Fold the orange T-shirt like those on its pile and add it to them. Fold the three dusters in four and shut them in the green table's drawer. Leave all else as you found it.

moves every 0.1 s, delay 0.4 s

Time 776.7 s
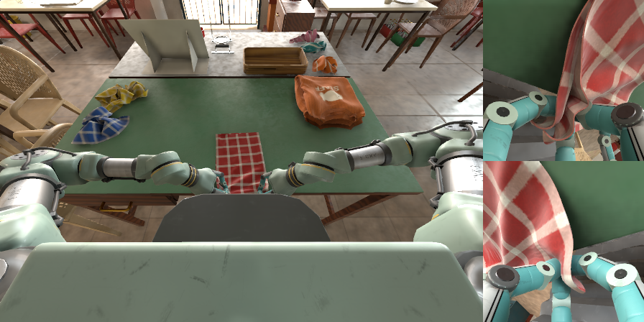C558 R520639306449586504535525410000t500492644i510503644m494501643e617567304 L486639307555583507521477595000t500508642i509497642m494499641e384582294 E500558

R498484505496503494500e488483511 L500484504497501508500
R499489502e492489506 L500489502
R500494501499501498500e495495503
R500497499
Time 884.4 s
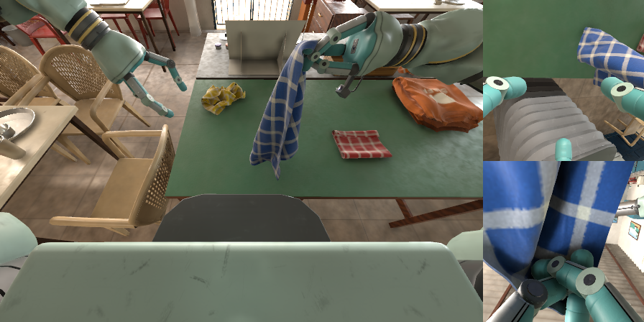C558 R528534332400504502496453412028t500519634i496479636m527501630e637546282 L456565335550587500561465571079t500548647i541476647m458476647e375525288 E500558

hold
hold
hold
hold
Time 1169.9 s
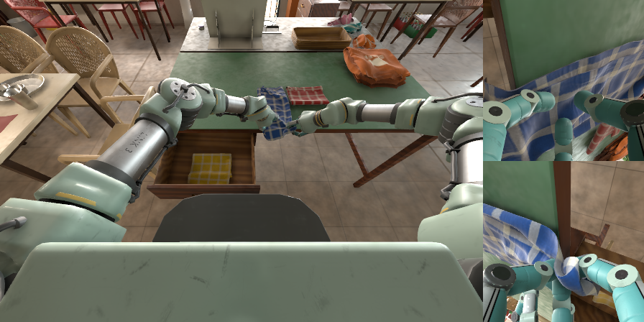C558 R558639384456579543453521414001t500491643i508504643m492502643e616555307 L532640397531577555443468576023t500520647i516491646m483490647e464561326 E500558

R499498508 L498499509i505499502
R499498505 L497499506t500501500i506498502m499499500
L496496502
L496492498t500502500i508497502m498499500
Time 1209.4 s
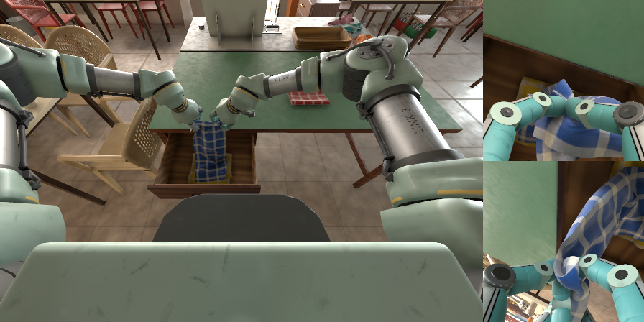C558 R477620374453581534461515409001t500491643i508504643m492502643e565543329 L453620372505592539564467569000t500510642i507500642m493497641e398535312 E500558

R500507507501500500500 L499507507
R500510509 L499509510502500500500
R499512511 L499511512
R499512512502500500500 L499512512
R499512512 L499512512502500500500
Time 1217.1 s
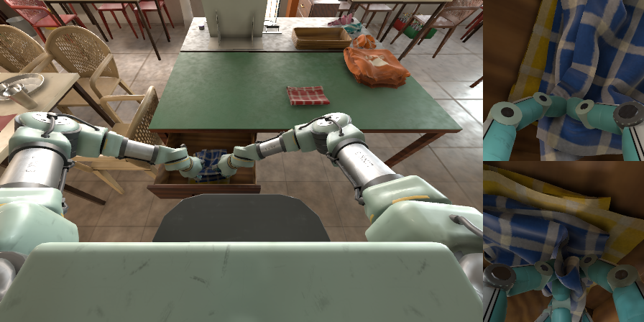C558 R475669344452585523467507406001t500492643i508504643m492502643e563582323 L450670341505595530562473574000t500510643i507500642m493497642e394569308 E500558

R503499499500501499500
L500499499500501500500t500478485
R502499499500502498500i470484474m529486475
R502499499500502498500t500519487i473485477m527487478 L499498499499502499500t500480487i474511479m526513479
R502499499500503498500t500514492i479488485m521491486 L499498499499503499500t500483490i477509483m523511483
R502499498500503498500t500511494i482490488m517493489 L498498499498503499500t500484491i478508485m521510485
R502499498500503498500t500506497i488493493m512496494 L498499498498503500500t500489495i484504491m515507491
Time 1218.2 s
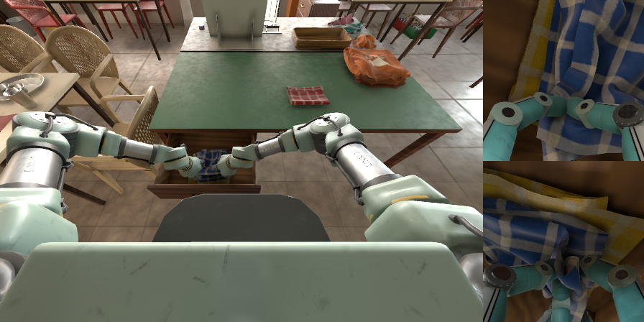C558 R475670344454586525464507407001t500491643i508504644m492502643e562582323 L450670341507596528564474573001t500510643i507500642m492497642e394568308 E500558

R505495492489498491500t500495501i506504502m494504502 L490495494489501500500t500506501i507495502m493496502e498493500
R507495493490499491500t500496500i504502500m496502500 L489496494489500500500e496496498
R507495494490499491500 L489495495490500500500m499500500e496496498
R508495495491499492500t500499500 L489494496491500500500e495496497
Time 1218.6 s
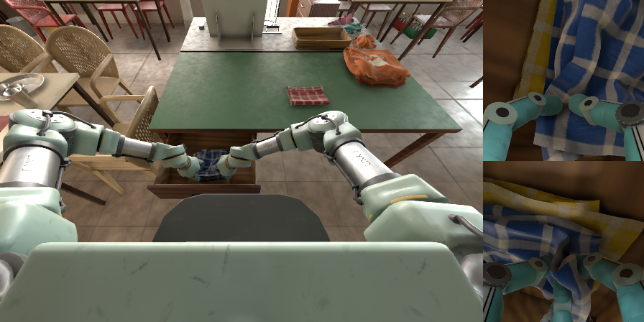C558 R476670343459589522462506408015t500483646i513508645m487507645e559580324 L448670340508597523565477572014t500517646i512493645m487493645e393567308 E500558

R508494496492499492500t500499500m499501500 L489494497492500500500t500501500i501500500e496499497
R508493496492499492500 L489493498492501500500e497497498
R507491497493499492500i501501500 L490492498493501500500m499499500e499496500
R506488498495499493500 L491488499495500500500t500501500
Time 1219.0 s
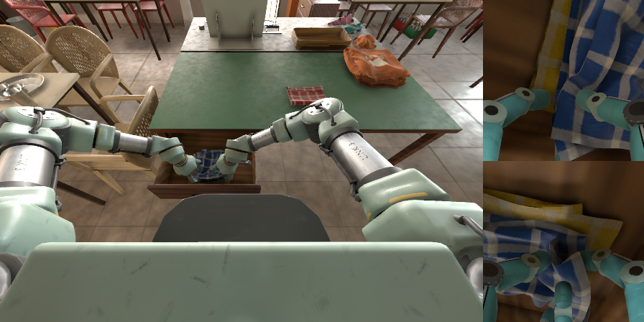C558 R478669341468594511463499407029t500477647i520511646m480511646e554572326 L445669338508599511566486574029t500523647i519488647m480489647e392565307 E500558

R506485498497500495500t500499500 L492485499497500500500t500501500i501500500
R505481499499500496500 L493481499
R505477498499500496500t500499500i501500500m499501500 L494477499t500501500i501499500m499500500
R505474499500500496500 L495474499
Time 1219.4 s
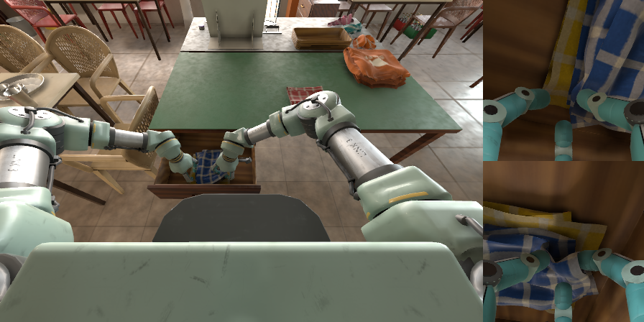C558 R481668340477597502464494407031t500476647i520511646m480512646e550569327 L441668337508600502566493575030t500523647i520488647m480489647e391563306 E500558

R505471499500500496500t500499500i501501500m498501500 L495471499t500501500i501499500m499499500
R506469500501500497500t500499500 L494470500501500500500t500501500
R506467500503500499500t500498500i502501500 L494467500503500500500t500502500i502499500m498499500
R507465500504500500500 L493465500504500500500
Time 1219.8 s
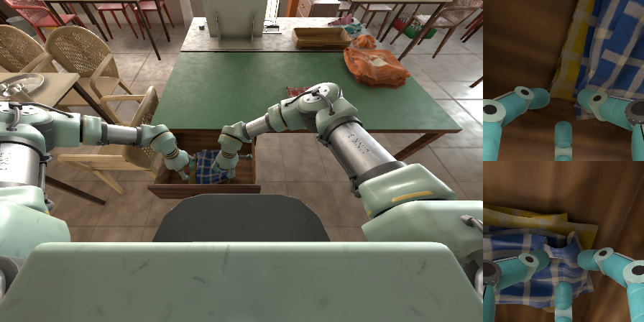C558 R482663340482598500464493407032t500476647i521512646m479512646e549564328 L438662337509600499566495575032t500524647i521488647m479488647e388560305 E500558

R506462500504500500500t500498500m498501500e508468502 L494461500504500500500t500502500i502499500
R507458501504500500500i501501500e507465500 L493458500504500500500e492485493
R507457501504501500500i501501500 L493456501504500500500m499499500e490475488
R506461501504501500500 L494461500504500500500e490476488
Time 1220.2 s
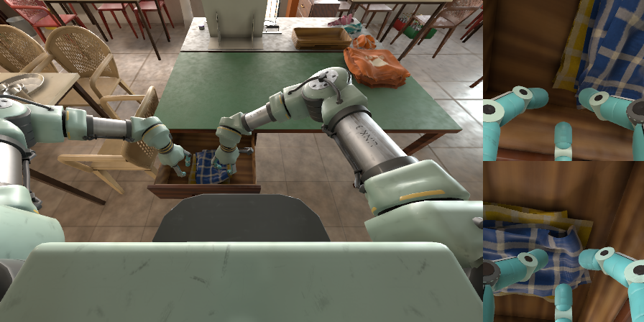C558 R484653340486599501464496407035t500474647i522513646m478513646e550555329 L436653337509600500566494575035t500526647i522487647m478487647e385554302 E500558

R505468500 L495468500503499500500
R504478500502500500500 L498479500
L499489499
hold
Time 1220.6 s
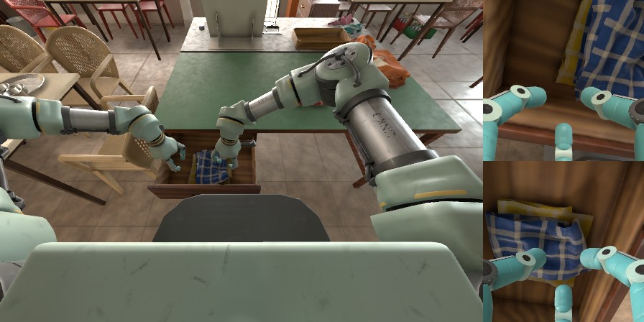C558 R486641341486599506464500407039t500473647i524514646m476514646e553544330 L434641338509599505566490574038t500528647i524486647m477487647e380546298 E500558

hold
hold
L501499499
hold
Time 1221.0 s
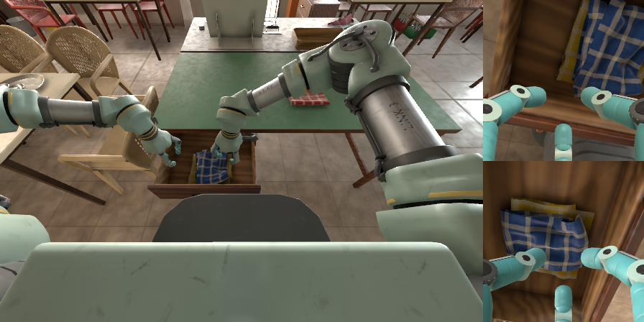C558 R487633341486599508463503407039t500473647i524514646m476514646e555537329 L432633339509599508566488575039t500528647i524486647m476486647e378541295 E500558

R502499499
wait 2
R508498502502498501500 L504497503501498498500
R515497506503497503500t500499500 L507496507500496495500t500501500i501500500
R526495512506494506500 L511494514500493490500
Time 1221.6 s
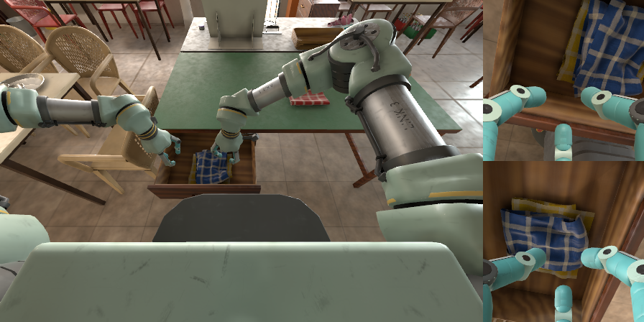C558 R487633341486599509463503407039t500473647i524514646m476514646e555537329 L432633338509599508566488575039t500528647i524486647m476486647e378541295 E500558

R534494517508493508500 L515493519500490487500
R539492520509491510500 L517492522500488485500
R541492521510491510500i501500500m499500500 L518492523500487484500m499500500
R541492521510490511500 L518491523500487484500
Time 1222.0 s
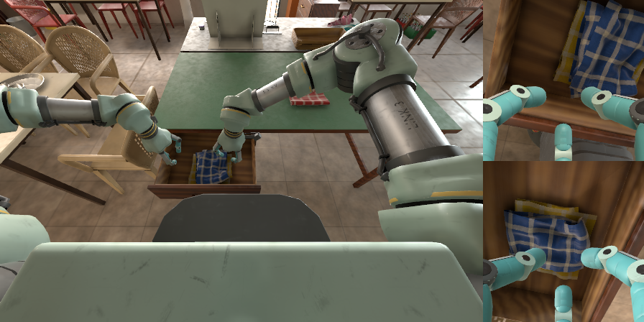C558 R490632343484598510465504406040t500472647i524514646m476514646e558537329 L433632340512599508563486576040t500528647i524486647m476486647e378541295 E500558

R540492520510490510500 L518492523500487484500
R540492521510490510500e551505483 L518492523500487484500
R540492521510491510500t500499500i501501500m499501500 L519492523500487484500t500501500i501499500
R541492521510491511500 L519492523500487484500
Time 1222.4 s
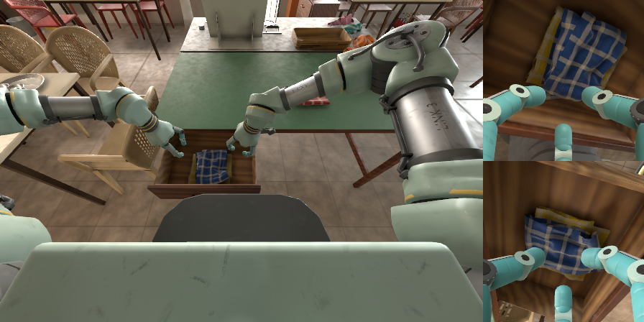C558 R501630350472594518473510404040t500472647i524514646m476514646e574537327 L439630347527596510550477584040t500528647i525486647m476486647e378545295 E500558

R541492521510491511500 L519492523500487484500
R541493521509490511500 L519492523500487484500
R541493521510491510500t500499500 L518492522500487484500m499499500
R541492522510491510500 L518492522500487484500
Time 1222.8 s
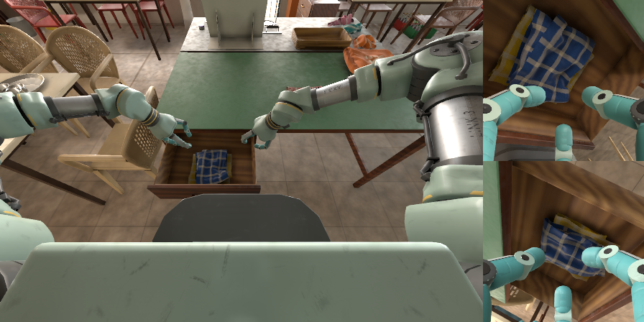C558 R513628357459588524483518403042t500471647i525514646m475514646e592538322 L445628355541590515532470590041t500529647i525486647m475486647e378549295 E500558

R539492521510491510500 L517492522500488484500
R534493518509492509500 L516493519500489486500
R527494513507493507500 L512495515501491489500
R517496507 L508496508
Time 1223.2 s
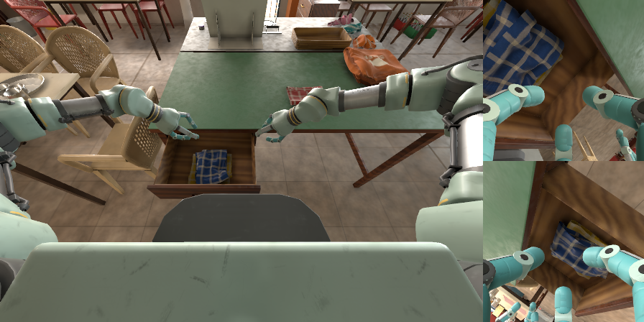C558 R526625365446580527490526404043t500470647i526515646m474515647e606542315 L451625363554581522513466593043t500529647i525485647m475486647e379554296 E500558

R508497503503497502500 L503497504501497496500
L501498500500499498500
hold
hold
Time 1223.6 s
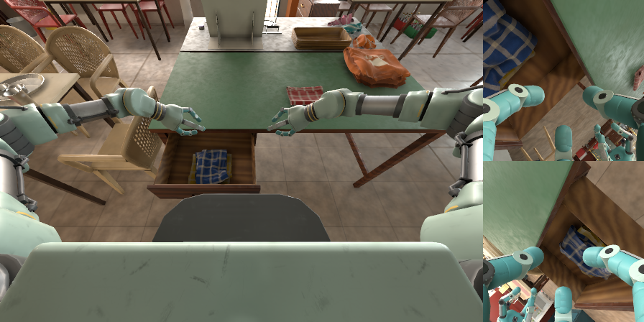C558 R536623371437572529495534406044t500470647i526515646m474515647e617551307 L456623370563572529497465594043t500529647i525485647m474485647e380559297 E500558

hold
hold
hold
R499498499 L502498499
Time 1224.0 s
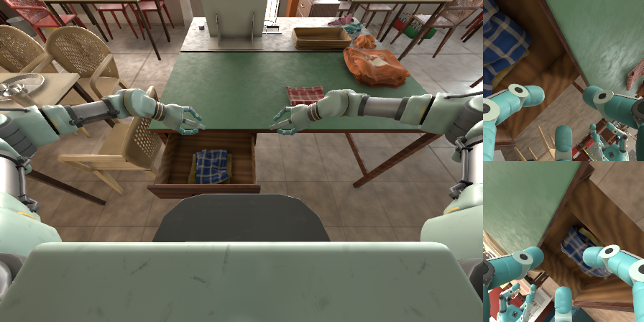C558 R537623372435571529497536407044t500470647i526515646m474515647e618553305 L456623371564571530494465594043t500529647i525485647m474485647e380560297 E500558

R498498499
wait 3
R500499498
B501495500
B502486500
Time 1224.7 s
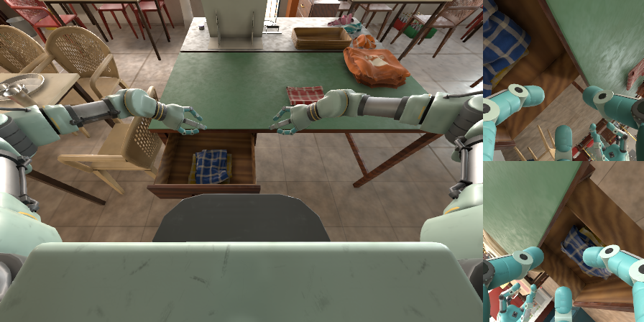C558 R537623372436571529497536407044t500470647i526515646m474515647e618553305 L457623371564571530494465594043t500529647i525485647m474485647e380560297 E500558

L502499499 B503475500
B503466499
B504457499
B506449499
B507442499
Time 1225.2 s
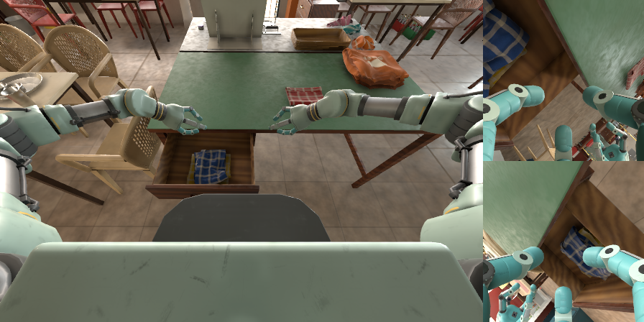C558 R538623372436571529497536407044t500470647i526515646m474515647e619553306 L457623371564570530494465594043t500529647i525485647m474485647e381560298 E500558

B507437499
B507434499
B508432499
B508431499
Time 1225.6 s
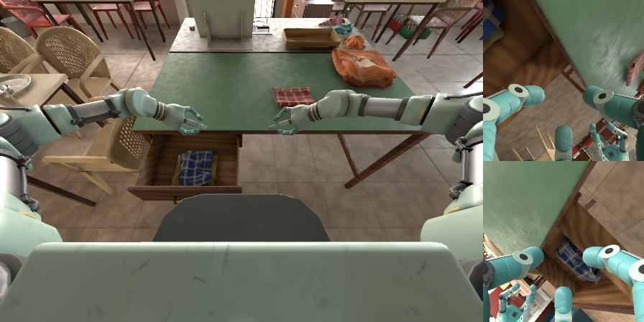C558 R538623372436571529497536407044t500470647i526515646m474515647e616554305 L457623371564571530494465594043t500529647i525485647m474485647e378560298 E500558

B508432499
B507435499
B507439499
B506445499
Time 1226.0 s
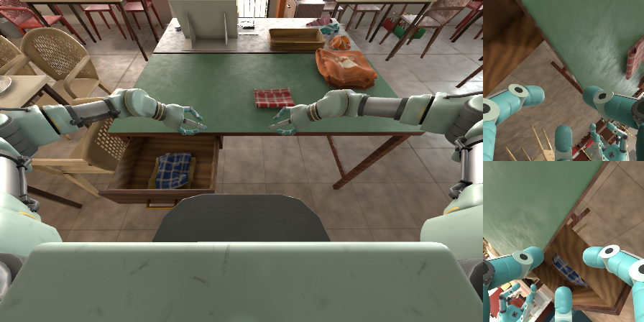C558 R537623372436571529497536407044t500470647i526515646m474515647e615553305 L457623371564571530494465594043t500529647i526485647m474485647e377560297 E500558

B505452499
B504460500
B504469500
B503479500
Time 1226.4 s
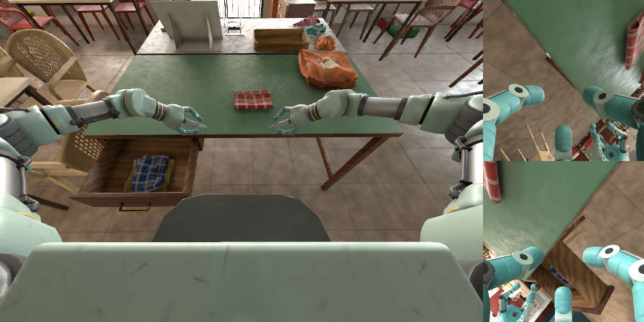C558 R537623372435570529497536407044t500470647i526515646m474515647e614553305 L456623371564571530494465594043t500529647i525485647m474485647e376560297 E500558

B501489499
B502497500
B508500500
B516500500
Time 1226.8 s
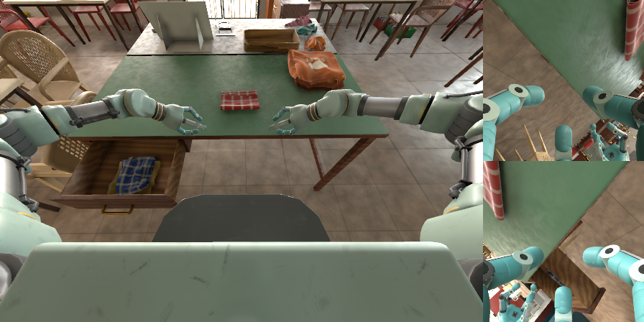C558 R536623372435570529497536407044t500470647i526515646m474515647e615553305 L456623371564571530494465594043t500529647i525485647m474485647e378560297 E500558

B525499500
B532499500
B539498500
B544498500
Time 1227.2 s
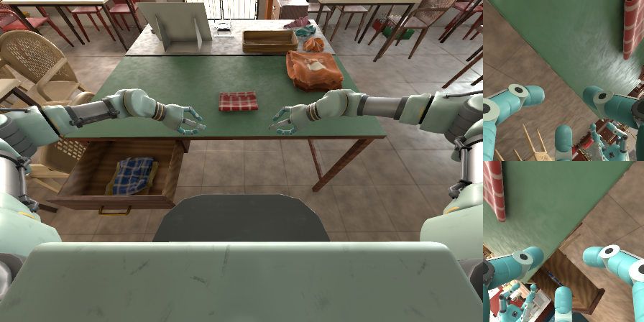C558 R537622372436571529497536407044t500470647i526515646m474515647e618553306 L456623372564571530494465594043t500529647i525485647m474485647e380560298 E500558

B548498500
B550498500
B552498500
B552498500
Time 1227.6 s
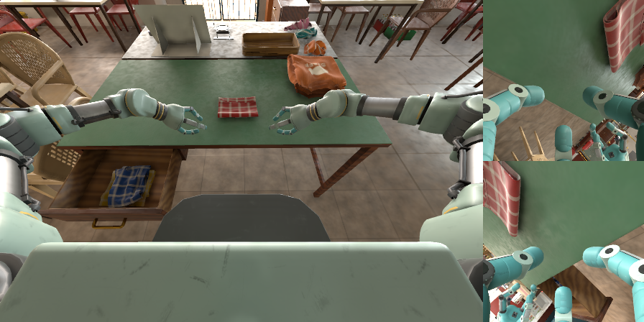C558 R537623372435571529497535407044t500470647i526515646m474515647e618554306 L457623371564571530494466594043t500529647i525485647m474485647e380560298 E500558

B551498499
B549498499
B545498500
B540498500
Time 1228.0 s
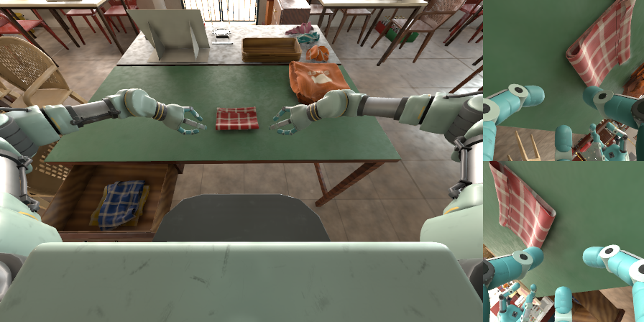C558 R537623372436571529497536407044t500470647i526515646m474515647e618553303 L457623371564571530494465594043t500529647i525485647m474485647e380560295 E500558

B533498500
B526499500
B519499500
B511500500
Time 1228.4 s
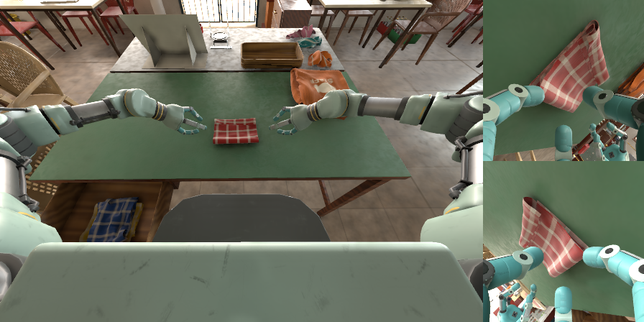C558 R537623371435571529497535407044t500470647i526515646m474515647e618553302 L457623370564571530494466594043t500529647i526485647m474485647e380560294 E500558

hold
hold
hold
hold
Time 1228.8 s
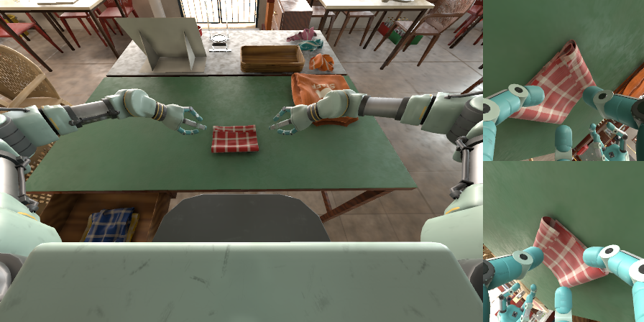C558 R537623371435571529497535407044t500470647i526515646m474515647e618553304 L457623370564571530494466594043t500529647i525485647m474485647e380560295 E500558

hold
R494502505499499500500t500501500 L502502505t500499500m501501500
R488503510499498499500t500506498i494496498m507496498 L504504509499502501500i498501499m502501499
R479507516499497498500t500503500i498499500m503498500 L506507515499503502500t500494498i492505497m508505497
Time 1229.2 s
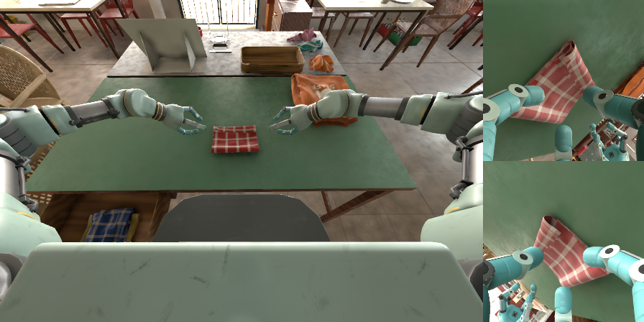C558 R537623372435571529497536407044t500470647i526515646m474515647e619553306 L457623371564571530494465594043t500529647i525485647m474485647e380560298 E500558

R474510521498496497500t500507498i492495497m509495497 L508510521498504503500t500496500i496502500m504502500
R473513523498495497500t500515494i481489491m518489491 L509512523498504503500t500494498i493504497m507504497
R474513522498495497500t500503501i498499501m502499501 L510513522498504503500t500487495i484509492m517509492
R478513519498495498500t500498502m496502503 L509514518498504503500t500499500i499501500m501501500
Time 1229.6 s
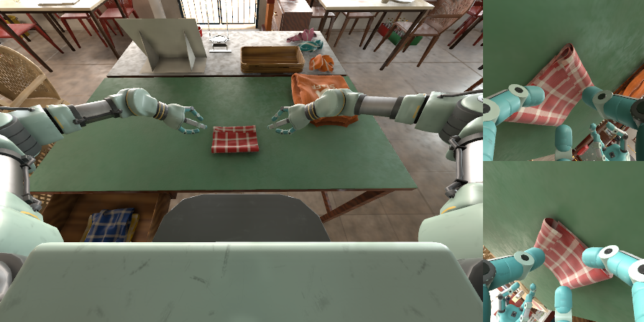C558 R535624373435571528498535406038t500473646i523513646m477513646e617554307 L457624373564571529495466594041t500529647i525486647m475486647e381561298 E500558

R481513514498495498500t500500501i500500501m501500501 L509514514499504503500t500494498i492505497m508505497
R485513511t500499501i503502502m497502502 L508514510t500504504i507496505m493496505
R488514508t500503499i496498498m505498498 L508514508t500499500i498501500m502501500
R491515506500500499500t500497502i503502502m497502502 L508514506t500503502i506497503m494496503
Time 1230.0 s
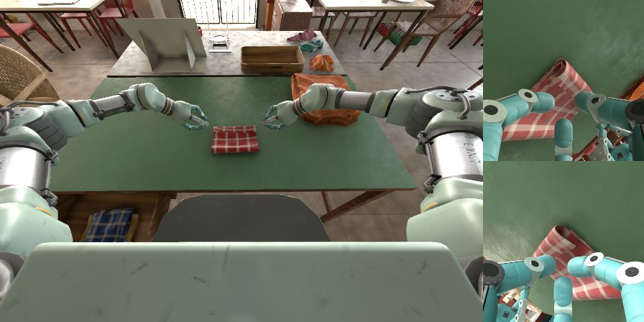C558 R527629381436574522504532405017t500482644i514508643m487507643e606558314 L460629380563574524501468595015t500518643i513493642m488493642e389563305 E500558

R493515504t500499501 L507514505500500500500t500502501i504498502m496498502
R495513502 L506512503
R497509501m498501501 L505510501
R499505500 L503505500
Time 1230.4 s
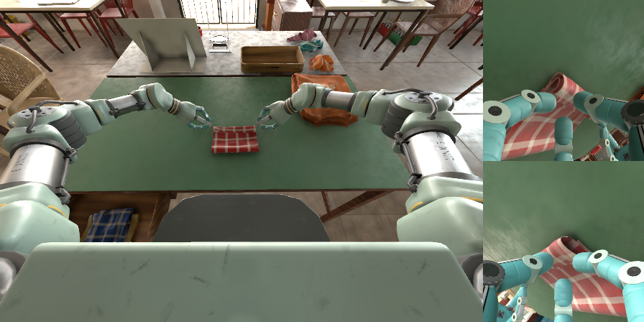C558 R521633385437575519508531405021t500480645i516509645m485509645e597562319 L462634384562575521505469595018t500519645i514492644m486492645e396566310 E500558

hold
hold
hold
R499499499m501499500 L501499499
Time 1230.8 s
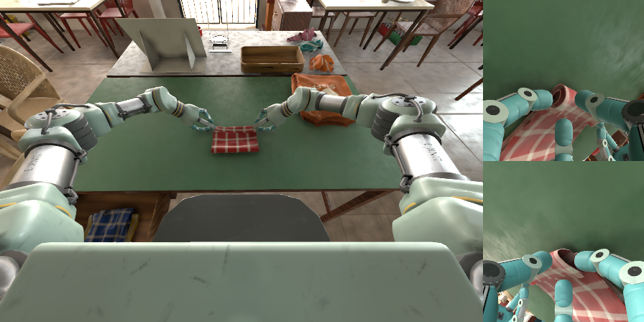C558 R520638386437576519508530405025t500479646i518511646m482510646e593566320 L464638385562575521505469595026t500521646i518490646m482490647e400570311 E500558

R497499499 L503500499t500499500i499500500m502501500
R496500500t500501500i499500500 L504501499m501500500
R495500501t500501500i501500500 L506501498
R494500501t500503499i496498499m505497498 L506501498
R494500500t500501500i499499500m499500500 L507500498
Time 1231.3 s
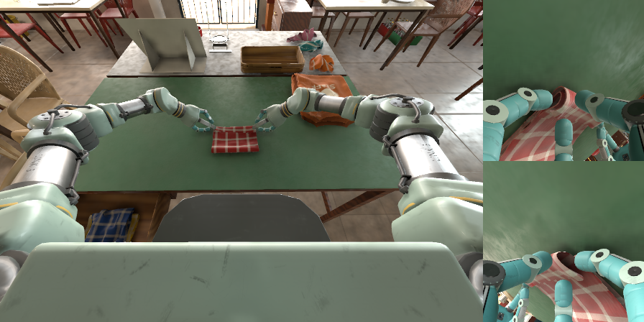C558 R520639386437576519508531405025t500479646i518511646m482510647e593566320 L464639385562575521505469595026t500521647i518490646m482490647e400570312 E500558

R493499499m499501500 L507500498
R493499499t500499501 L508500499
R493499498 L508499499
R494499499 L508499499
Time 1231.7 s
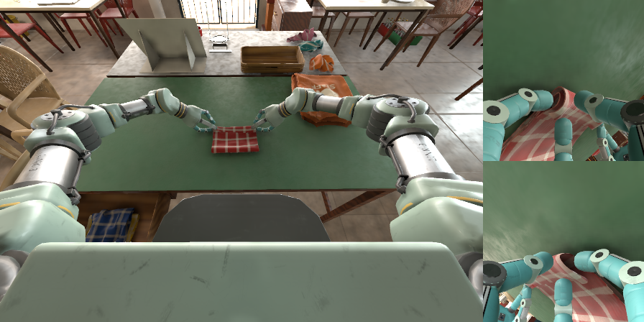C558 R518639387437576519508531405021t500481646i517510646m485509646e591567320 L466639385562575521505469595024t500520646i517490646m483490647e401571312 E500558

R494498498 L508498499
R494498498 L508498498
R493498498 L508498498
R493498498 L507498498
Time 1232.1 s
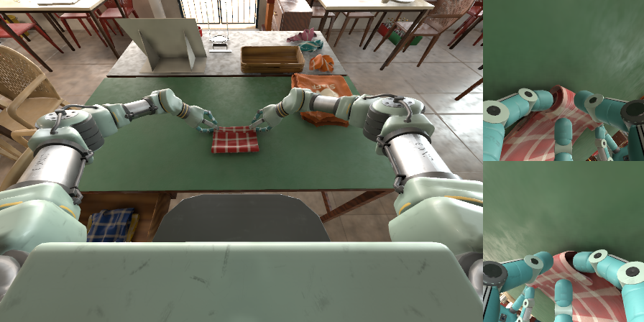C558 R516639387437576519508531405023t500480647i517510646m483510646e590567321 L468640386562575521505469595024t500520646i517490646m483490647e402571313 E500558

R494498499 L506498499
R495498499 L505498499
L504498499
hold
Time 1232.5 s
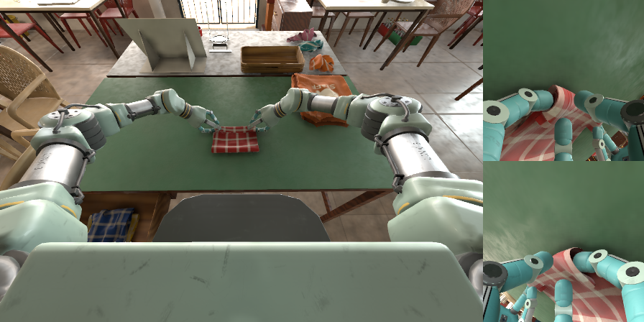C558 R514639387437576519508531405023t500480647i517510646m483510646e588567322 L471640386562575521505469595024t500520646i517490646m483490647e403571313 E500558

hold
R500498498
hold
hold
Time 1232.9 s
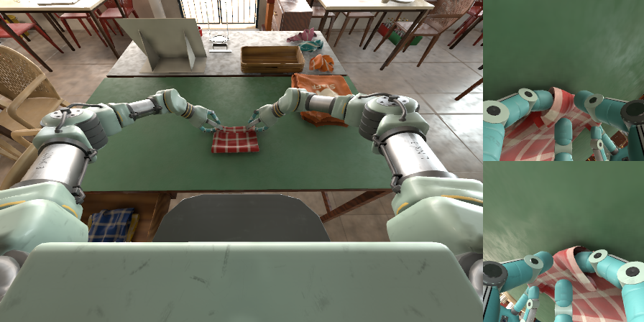C558 R512639387437576519508531405023t500480647i517510646m483510646e587567322 L472640386562575521505469595024t500520646i517490646m483490647e404571314 E500558

hold
hold
R501498498
hold
hold
R500498498
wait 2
R499498498 L500497498
R498498498
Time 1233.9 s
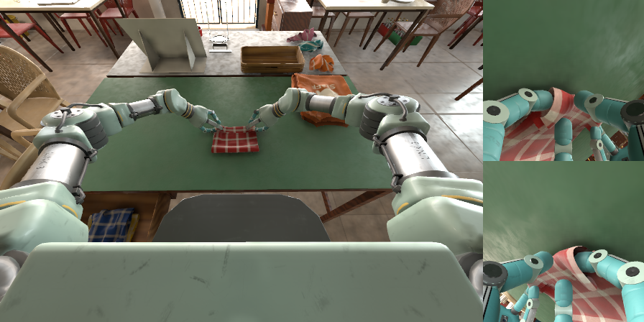C558 R512639387437576519508531405023t500480647i517510646m483510646e587567322 L472640386562575521505469595024t500520646i517490646m483490647e405571314 E500558

R496498498 L500496498
R496498498 L500496499
R496497498 L501496499
R497497498 L501496499
hold
R499498498
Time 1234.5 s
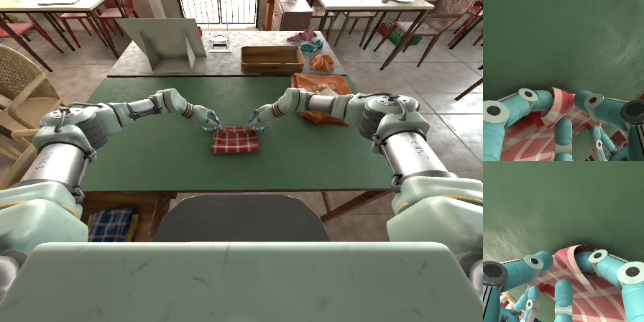C558 R511639387437576519508531405023t500480647i517510646m483510646e587567322 L472639386562575521504469595024t500520646i517490646m483490647e404571314 E500558

hold
L500498498
hold
hold
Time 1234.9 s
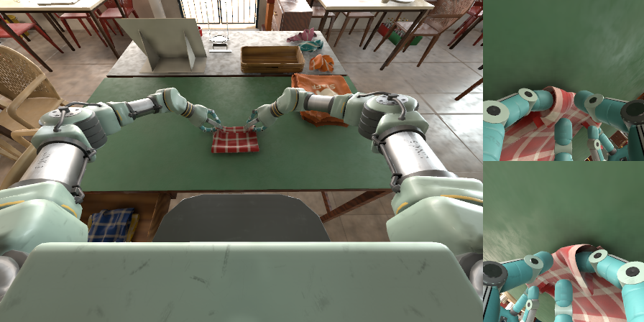C558 R510639386437576519508531405023t500480647i517510646m483510646e586567322 L472639386562575521505469595024t500520646i517490646m483490647e404570314 E500558

hold
R496499498499500497500i501501500 L498498499
R493499498498500494500 L495498498
R492498498497500492500 L492498498
R494499498498500492500t500502499i498499500m502499500 L490498498m499500500
R498499498499500494500t500507497i494496497m506496497 L490498498
R501500498t500504499i498499500m502499500 L491497498t500501500i501500500
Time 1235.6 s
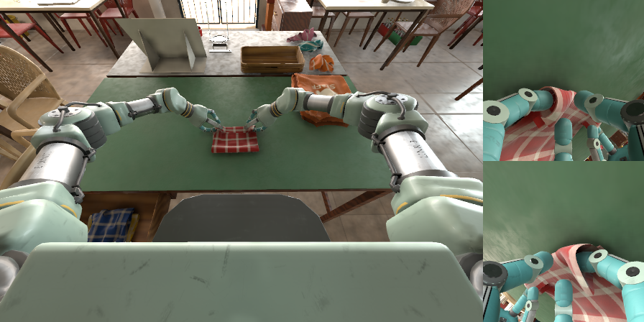C558 R510639386438576519509530405024t500480647i517510646m483510646e586566323 L472639386562575521505469595024t500520646i517490646m483490647e404570314 E500558

R503500498t500500501 L492497498
R503500497t500506498i492495496m509495496 L492496497t500502500i502499500m499499500
R503501497t500501501i499500501m501499501 L492496497t500501500i501499500
R503501497t500503500i498499501m502499501 L491495497t500502500i502499500m498499500
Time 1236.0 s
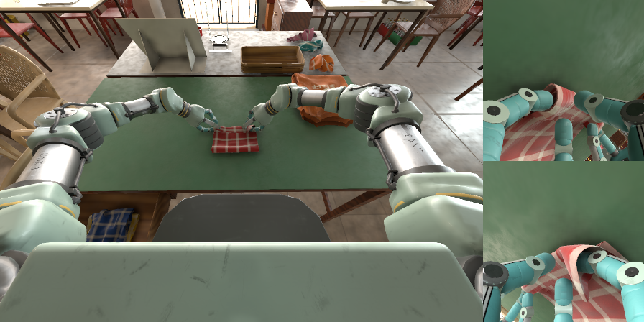C558 R508639386445582517511527404017t500484645i514508645m486508645e581562325 L469638385562575521504469595024t500520646i517490646m482490647e403570313 E500558

Rt500501502m499500503 L492494497t500501500i501499500
R502499498t500503501i498499501m502499501 L492493497t500502500i502499500m498499500
Rt500503500i497498500m503498500 L493493496
Rt500505500i496498500m505497500 L493492496t500502500i502499500m498499500
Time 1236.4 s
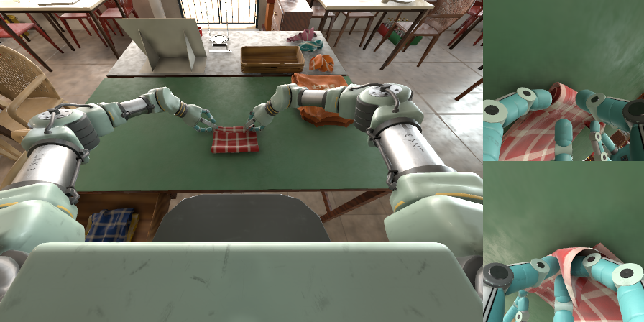C558 R509640386445582517511527404009t500487645i511507645m489506645e581562325 L466638385562575521504469595027t500522647i519489646m481489647e401570312 E500558

Rt500505500i496498500 L493492496
Rt500505500i496497500m505497500 L494492496
Rt500506499i495496499m506497499
Rt500507499i494496499m507497499
